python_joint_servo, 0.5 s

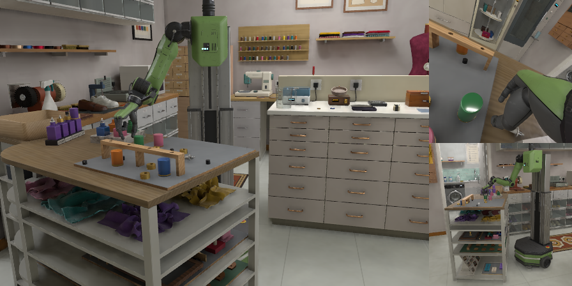R joints 5 26 105 -81 55, 514 -355 940, 9 6 -99, 66 -75 1, 18, tips 15 23 124, 15 70 126, 7 43 74, -10 40 66. Torso joints 825. Base. Camera 2003 -35 1260, -97 3 -24, 3 100 -2
arm.servo_j([0.092, 0.454, 1.837, -1.422, 0.963])
arm.gripper.move(0.018)
arm.move_thumb(0.015, 0.023, 0.124)
arm.move_index(0.015, 0.070, 0.126)
arm.move_middle(0.007, 0.043, 0.074)
arm.move_ring(-0.010, 0.040, 0.066)
torso.move(0.825)
base.move(0.000, 0.000, 0.000)

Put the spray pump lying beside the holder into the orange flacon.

arm.servo_j([0.064, 0.448, 1.741, -1.364, 0.920])
arm.move_thumb(0.016, 0.023, 0.124)
